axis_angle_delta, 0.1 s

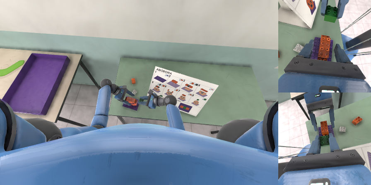R 368 -14 136, 24 75 -61, 95 -31 0, 31. L 394 66 87, -22 -68 -70, -95 30 0, 70. Base. Camera 90 0 891, 41 0 -91, 0 -100 0

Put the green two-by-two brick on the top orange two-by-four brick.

right position: 0.0 0.0 0.0; gripper: 0.0
left position: 0.2 0.6 -2.2; rotation: -0.93 0.37 0.00 2.7
base: 0.0 0.0 0.0
